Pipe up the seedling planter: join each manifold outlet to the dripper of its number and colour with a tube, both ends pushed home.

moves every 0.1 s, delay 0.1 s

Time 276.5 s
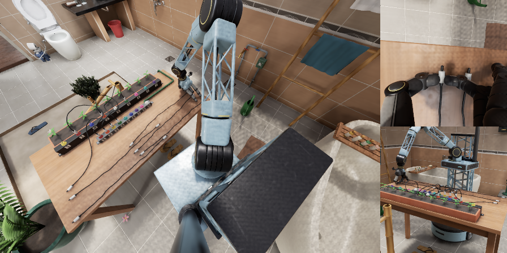C561 R495706452521597511575491435007t500480656i530611667m500511656r470614666e524548388

R501496500t500524485i500492505m500469478r500492505
R501492500i500492505m500468476r500492505
R499488499i500492504m500467474r500492505
R493480496500500501500i500492504m500467473r500492505
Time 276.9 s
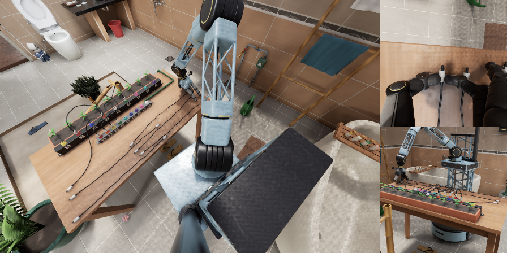C561 R495704451522597511575491434006t500482658i530602673m500511658r470606671e525547387

R486472491499500502500t500523483i500494503r500492504
R482466488498502505500
R480465487497504508500e527486486
R481465489496506511500r500497501e541493489
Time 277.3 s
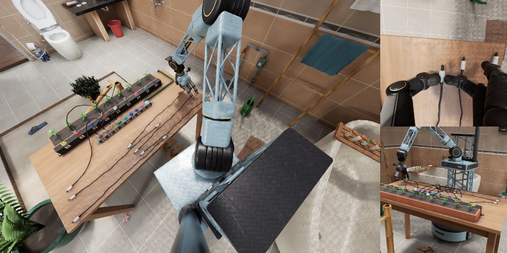C561 R490692448517598510574494433006t500482658i530595676m500511658r470597675e527540381

R481465488494506512500e548499491
R479464487494506514500e548502492
R477463486494507515500e546503491
R472461483492509518500e544504490
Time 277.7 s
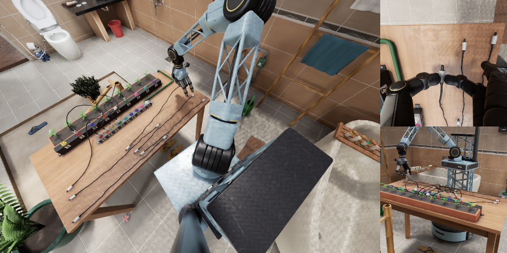C561 R480678442501600502569501427006t500482658i530595676m500511658r470595676e543538377

R465460478491510521500e543506490
R459463474490510523500
R456467472490511524500
R453474470489511525500
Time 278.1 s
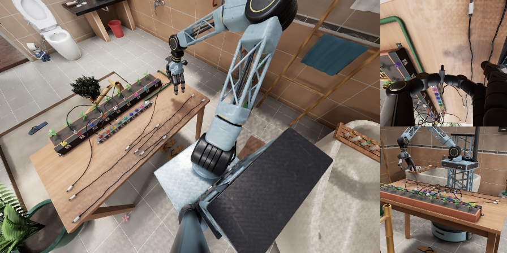C561 R465662432472596493556510418006t500482658i530595676m500511658r470595676e559539372

R451480469489511526500
R449488468489512526500
R447493467490512526500
R446497466490511526500
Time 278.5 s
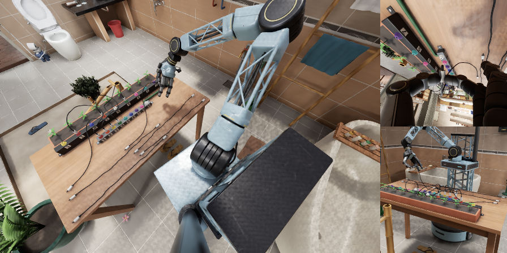C561 R443655419440579488537513408006t500482658i530595676m500511658r470595676e572547373

R447500466490511525500
R449502467491511524500
R449502467491510522500
R451502468492509521500
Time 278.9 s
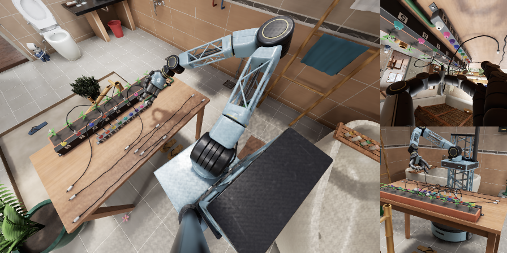C561 R421654406417554491518510402006t500482658i530595676m500511658r470595676e580567382

R452504470493509519500
R451507469493508517500
R449511467494507516500e465560533
R448520468495506513500e450543532
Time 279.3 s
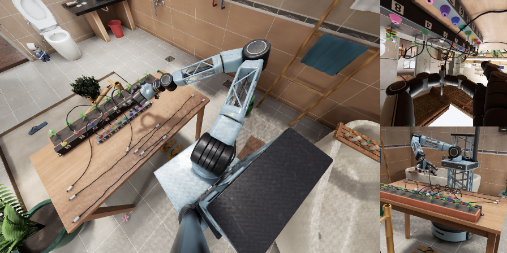C561 R400656393405532497504503400006t500482658i530595676m500511658r470595676e576591395

R451529468e440527528
R460540474e443521523
R472552482e454529518
R484552490
